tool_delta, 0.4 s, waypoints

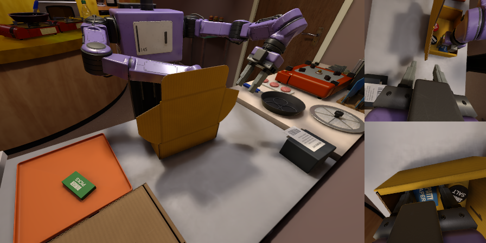R 55 448 566, 0 100 0, 47 0 -88, 66. L 236 245 530, -46 86 -22, -49 -3 87, 45. Base. Camera 467, 2 62 79, 100 -4 0

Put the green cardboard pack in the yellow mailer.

R492500410 L500500500
